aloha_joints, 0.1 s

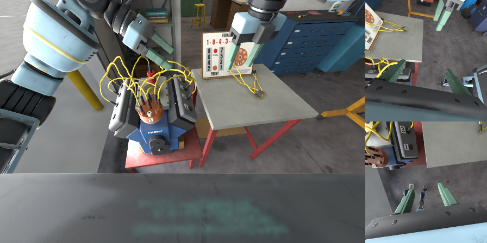R joints 142 32 -116 89 120 -84 36, 493 -180 1229, 10 3 -99, 24 -97 0, 60. L joints 92 28 -50 86 105 -82 -32, 510 44 1242, 1 -77 -64, -100 -1 -1, 100. Torso joints 500. Base. Head 0 52. Camera 111 0 1418, 62 0 -79, 0 -100 0
[1.607, 0.486, -0.879, 1.502, 1.841, -1.425, -0.557, 0.91, 2.485, 0.550, -2.026, 1.561, 2.100, -1.463, 0.622, 0.54, 0.500, 0.000, 0.000, 0.000, -0.001, 0.906]

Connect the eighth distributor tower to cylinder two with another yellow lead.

[1.607, 0.488, -0.879, 1.504, 1.841, -1.425, -0.556, 0.91, 2.486, 0.551, -2.026, 1.563, 2.100, -1.462, 0.624, 0.54, 0.500, 0.001, -0.036, 0.038, 0.000, 0.907]
